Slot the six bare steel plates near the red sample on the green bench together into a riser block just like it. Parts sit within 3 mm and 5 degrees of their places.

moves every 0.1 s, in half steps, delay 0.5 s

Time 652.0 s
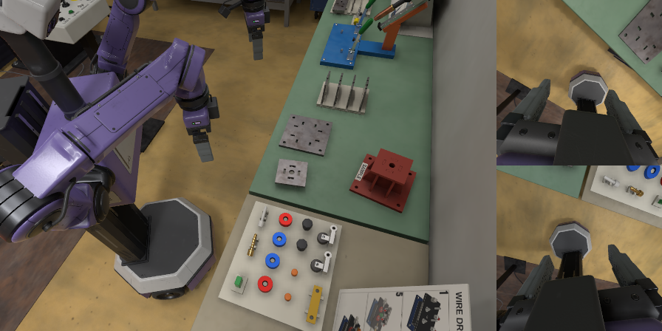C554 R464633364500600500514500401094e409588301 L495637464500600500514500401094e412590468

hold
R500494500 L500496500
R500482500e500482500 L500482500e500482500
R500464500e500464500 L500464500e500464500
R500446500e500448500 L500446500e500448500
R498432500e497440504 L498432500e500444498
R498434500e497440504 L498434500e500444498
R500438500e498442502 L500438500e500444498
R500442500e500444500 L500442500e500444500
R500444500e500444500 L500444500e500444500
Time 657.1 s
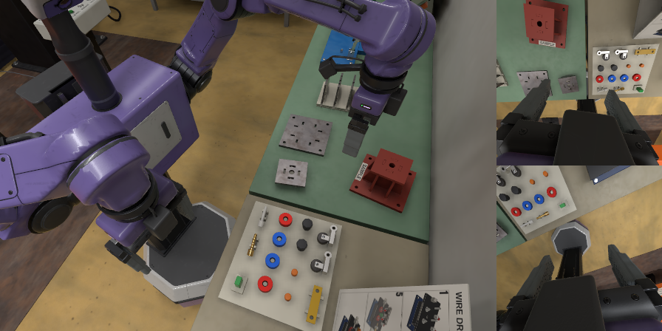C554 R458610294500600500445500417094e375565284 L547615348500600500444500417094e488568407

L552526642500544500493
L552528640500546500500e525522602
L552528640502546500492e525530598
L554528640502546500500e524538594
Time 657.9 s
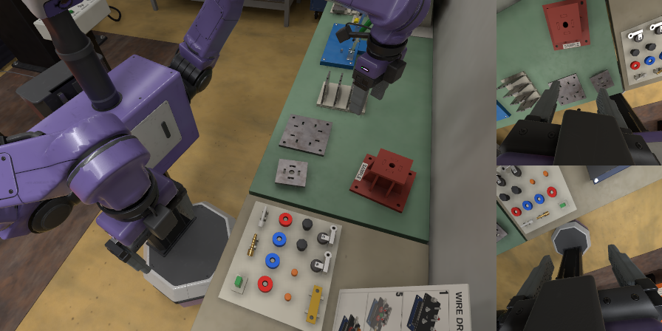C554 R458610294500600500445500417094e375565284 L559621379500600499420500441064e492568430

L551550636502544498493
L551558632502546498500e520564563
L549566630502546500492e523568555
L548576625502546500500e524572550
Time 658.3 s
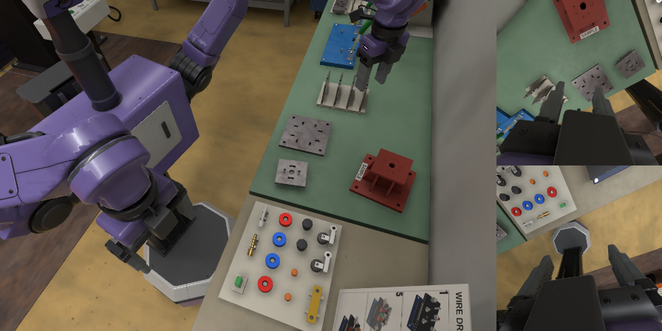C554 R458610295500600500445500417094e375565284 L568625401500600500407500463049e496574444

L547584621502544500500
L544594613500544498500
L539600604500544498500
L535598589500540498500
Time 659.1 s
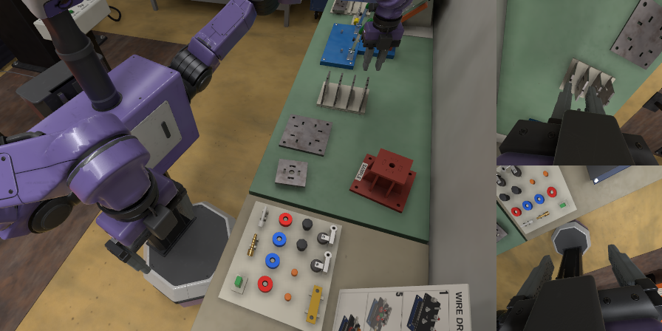C554 R458610295500600500445500417094e375565284 L584645442499600500401499512026e502594462

hold
L500500500
hold
L502504498
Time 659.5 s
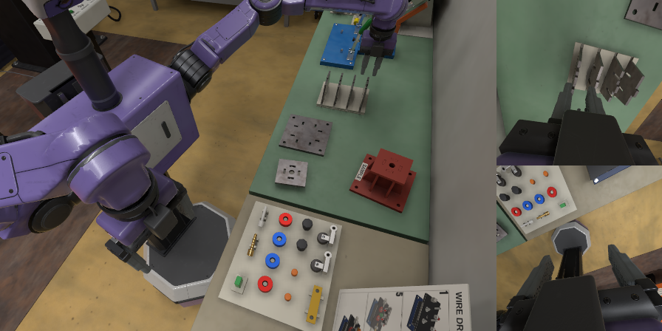C554 R458610295500600500445500417094e375565284 L588660455499600500405499531026e505603465

L503518492500502500500
L506534485500504500500
L506550485
L505556491
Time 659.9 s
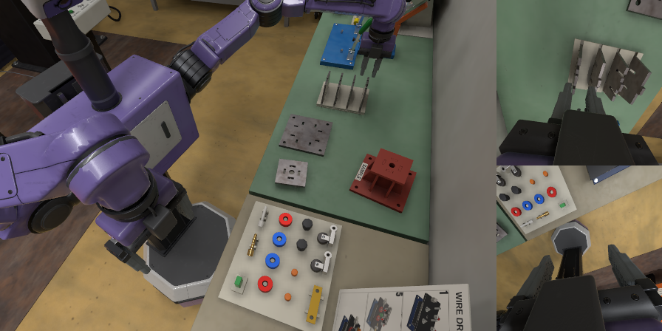C554 R457610294500600500445500417094e375565284 L588662456500600500406500533026e505603465

L503550496
L500540498
L500524500
L498512500
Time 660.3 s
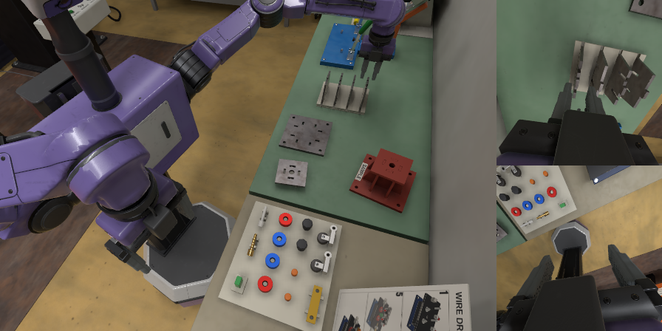C554 R457610295500600500445500417094e375565284 L589665454500600500406500535026e506604465

hold
L500502500500500500474
hold
L500500500
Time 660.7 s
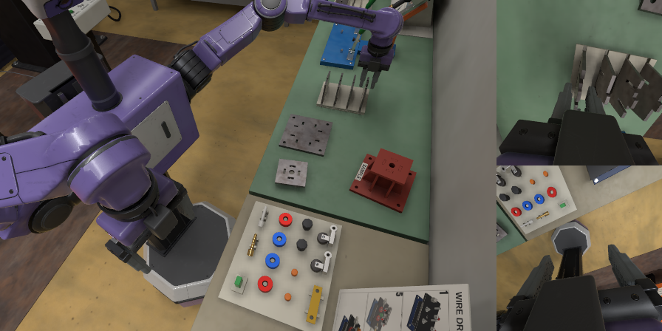C554 R458610295500600500445500417094e375565284 L590672454500600500406500535026e507606464

hold
hold
hold
L500460500
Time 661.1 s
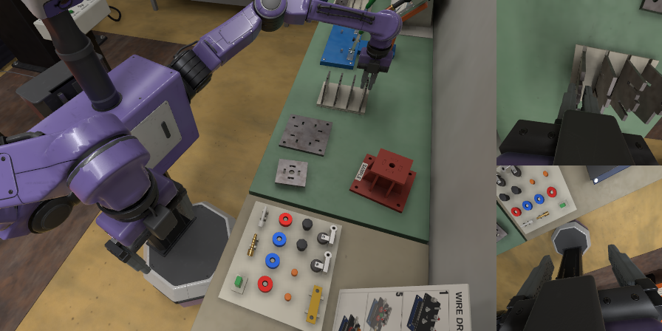C554 R458610294500600500445500417094e375565284 L590673454500600500406500535005e507607464

L498420498e492482501
L487380492e483466506
L470364482e474462515
L438380466e455464538
L412408450e442482559
L395446440500500502500e448534576
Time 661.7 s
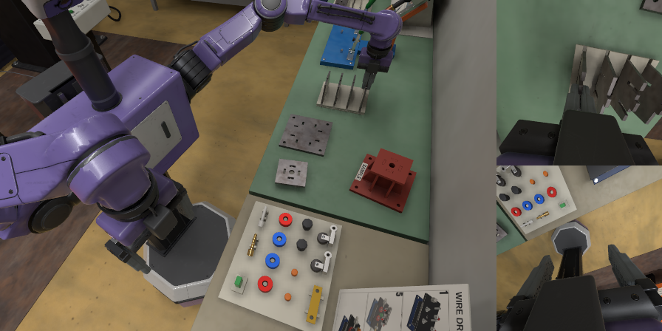C554 R458610295500600500445500417094e375565284 L590673454500600500406500535006e507606464

L393470437e464588574
L393484437e480626562
L390488435e488630545
L382492434
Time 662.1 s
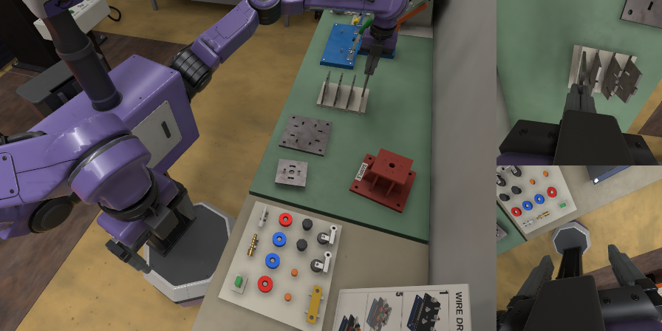C554 R458610294500600500445500417094e375565284 L586654451500600500406500535006e503601466

L372494431
L368502430e479570519
L370516428e477552519
L378540431500500500500e473542519
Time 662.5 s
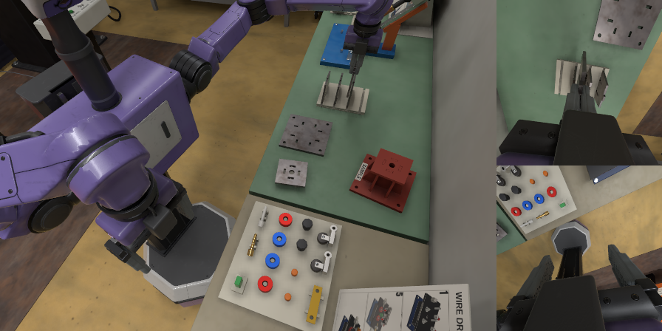C554 R457610295500600500445500417094e375565284 L570648442499600500406499535006e496611478

L393572439e469544520
L415590453
L443594470
L468580484
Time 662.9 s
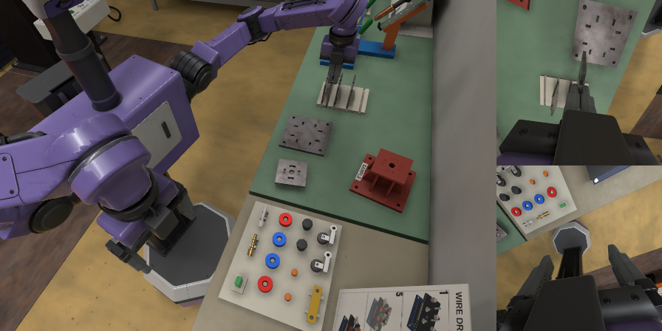C554 R458610294500600500445500417094e375565284 L551648431500600500406500535006e494627482

L485558492
L493536495
hold
hold
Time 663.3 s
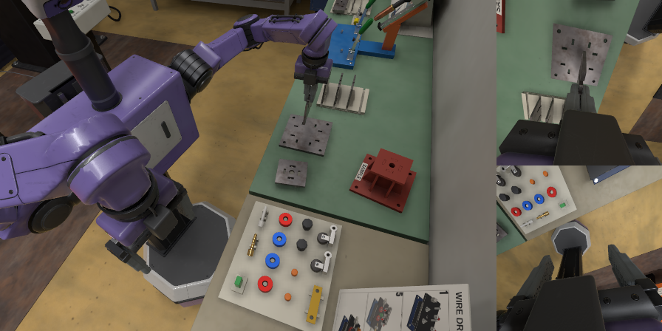C554 R458610294500600500445500417094e375565284 L534657421500600501406500535006e490634485

L498500500
hold
hold
L500508500
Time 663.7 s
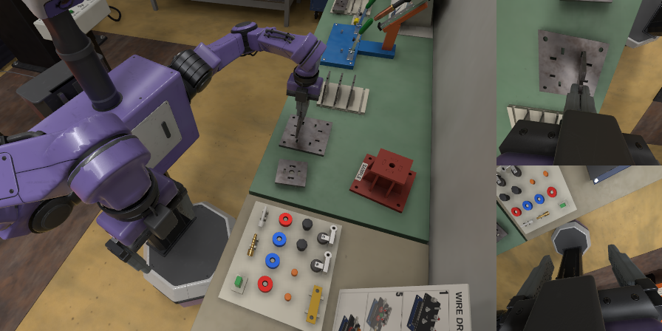C554 R458610295500600500445500417094e375565284 L530668419500600500406500535006e487640486

L500516500
L500518500e494508503
L500514500e493500505
L502510500e495496505
L504506499
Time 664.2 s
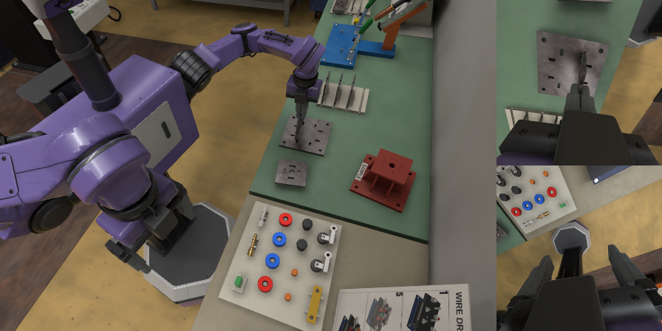C554 R458610295500600500445500417094e375565284 L529669419500600500406500535006e487640486

L506502497
L506504497
L502506498
L498506502498498498500
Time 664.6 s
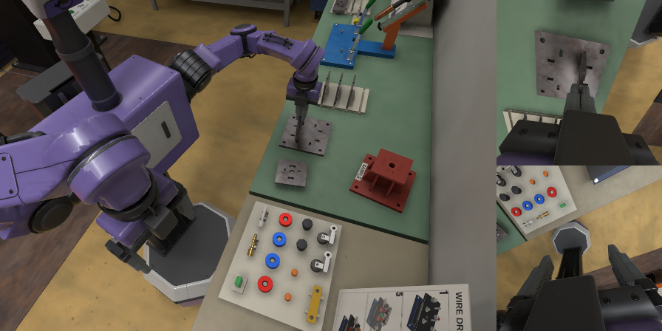C554 R458610295500600500445500417094e375565284 L530672419500600500406500535006e486641486

L496506501
L498508500
L498506500500500500500
hold
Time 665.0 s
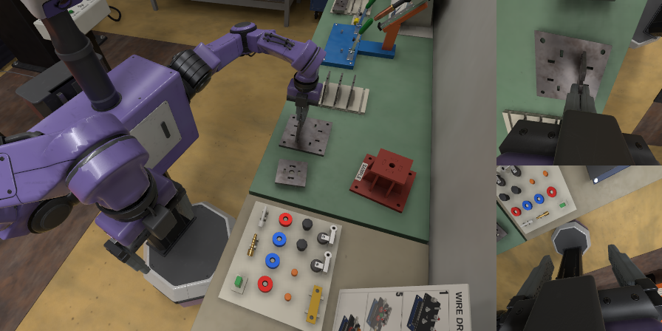C554 R457610294500600500445500417094e375565284 L530672419499600500406499535006e486640486

hold
L500504500500500500520
hold
hold
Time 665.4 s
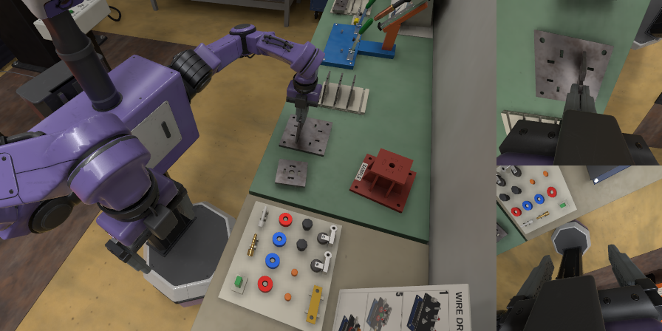C554 R458610295500600500445500417094e375565284 L530674419501600500406501534006e485642486

hold
hold
hold
L502464502
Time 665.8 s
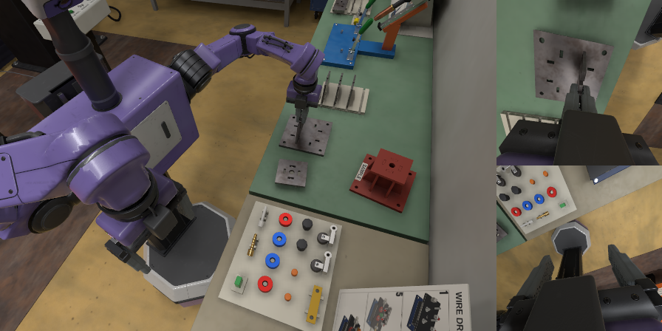C554 R458610294500600500445500417094e375565284 L530674419500600500406501534023e485642486

L507432507
L526416530
L548424553
L567448575
L581470589
L586486596
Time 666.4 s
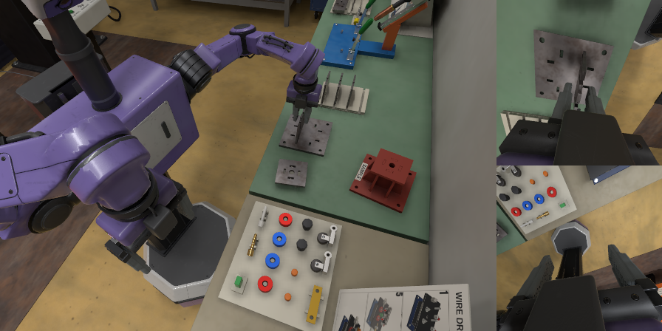C554 R458610295500600500445500417094e375565284 L530672419500600500406501534026e485642486

L588494598
L588498598
L590500599
L590502601
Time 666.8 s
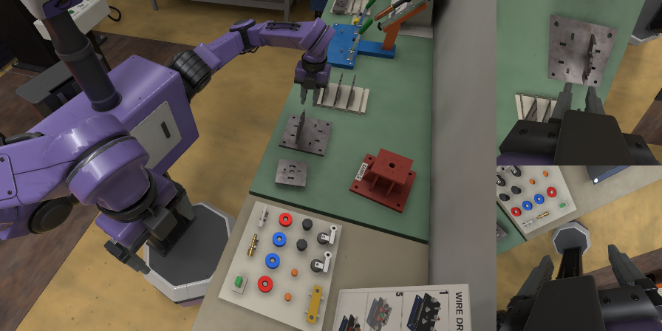C554 R457610294500600500445500417094e375565284 L537661427500600499406501534026e486638486

L588504598e519466492
L577508589e517468492
L563512573
L542512548
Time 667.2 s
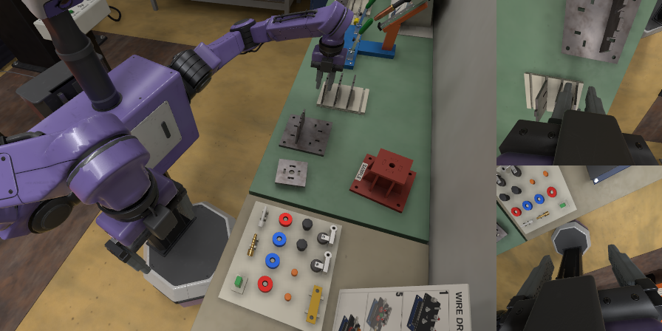C554 R458610294500600500445500417094e375565284 L551660442500600499406500534026e487637486

hold
hold
hold
hold
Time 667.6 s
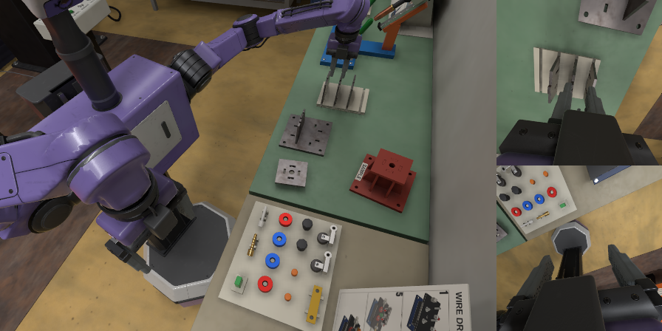C554 R458610295500600500445500417094e375565284 L564661457499600499406500534026e490633485

hold
L500518500500502500500
L502536500
L502550500
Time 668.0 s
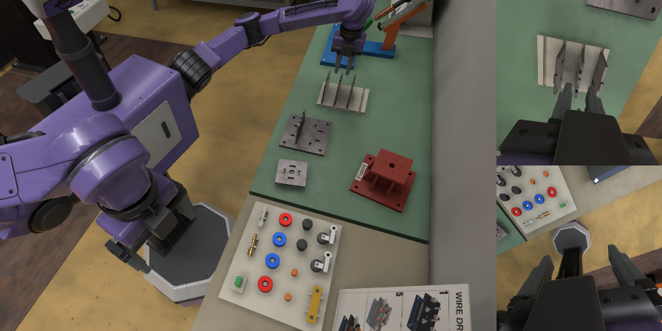C554 R458610295500600500445500417094e375565284 L568662461500600499406500534026e491631484

L502554500
L500548500
L498540500
hold
L500512500
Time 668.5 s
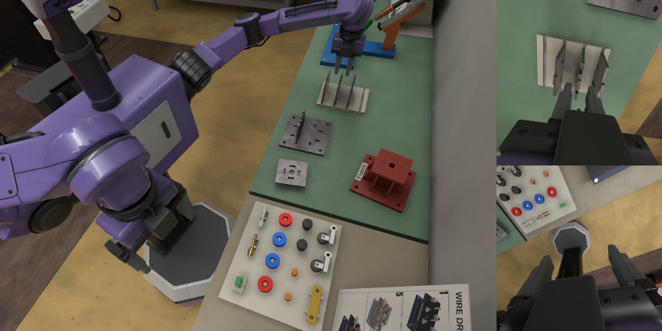C554 R458610294500600500445500417094e375565284 L568664461500600499406500535026e491632484

hold
L500502500502500500474
hold
hold
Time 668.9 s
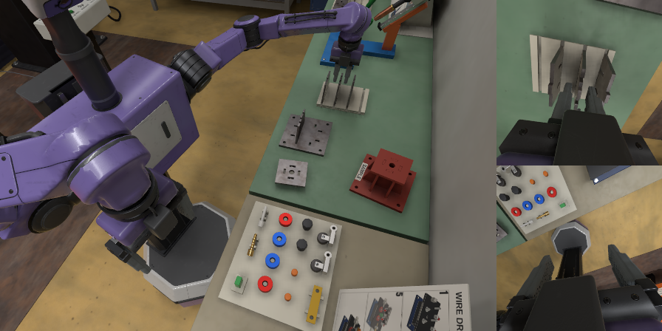C554 R458610295500600500445500417094e375565284 L569672461500600500406500535026e490634485

hold
hold
hold
L500460500
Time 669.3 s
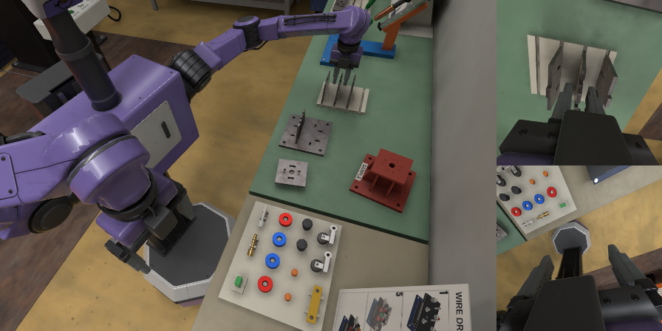C554 R458610294500600500445500417094e375565284 L569674462500600500406500535014e489635485

L498420498
L492380487
L482366471
L465380443
L449408415
L434442392
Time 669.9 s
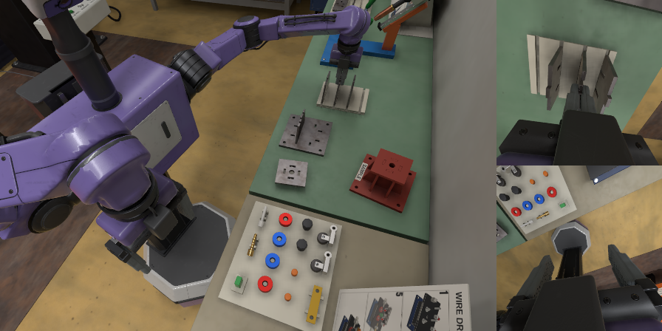C554 R458610295500600500445500417094e375565284 L569673462500600500406500535006e490634485

L425468379
L420484374
L418494372
L420510372
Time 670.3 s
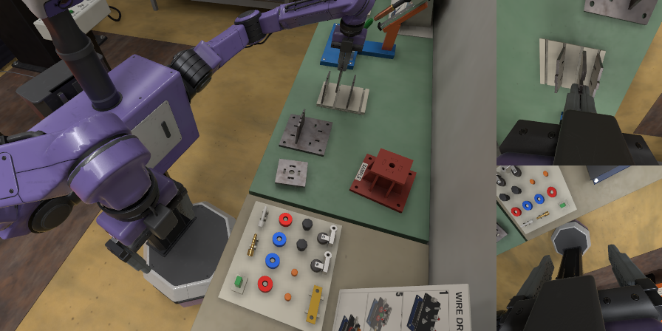C554 R458610295500600500445500417094e375565284 L566655458500600500406500535006e492629484

L423528377
L433560394
L446588418
L466598449
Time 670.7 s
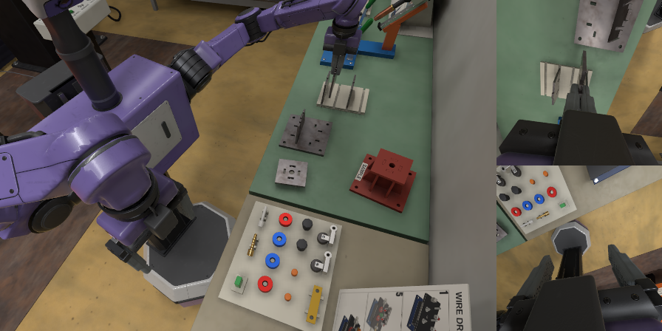C554 R458610295500600500445500417094e375565284 L556648441501600501406500535006e492627483

L481590473
L493566489
L497542496498500500500
L498522500
